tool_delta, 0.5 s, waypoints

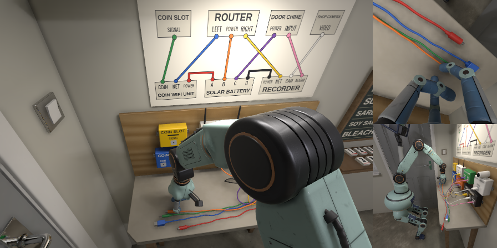R -23 636 374, -5 100 -2, -98 -5 -20, 29, tips 0 28 102, 17 9 146, -17 9 146. Base. Head -8 34. Camera 1428, 0 56 83, 100 0 0

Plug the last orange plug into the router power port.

R500498517500500500499t500500500i500500500m500500500 E500501
